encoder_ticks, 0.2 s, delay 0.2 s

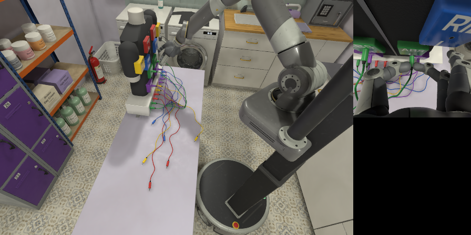R joints 4 50 13 89 38 19 0, 794 156 228, 46 38 -81, 72 -69 9, 4, tips 0 -15 158, 30 95 177, 0 12 161, -30 95 177. Torso joints 960. Base. Camera -99 689 887, 51 -39 -76, -58 -81 3
2097,2618,2196,3059,2484,2267,2045,4,0,-15,158,30,95,177,0,12,161,-30,95,177,960,0,0,2048

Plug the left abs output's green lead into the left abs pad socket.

2085,2624,2187,3046,2480,2274,2053,0,0,4,145,30,94,176,0,-18,138,-30,94,176,960,0,0,2048
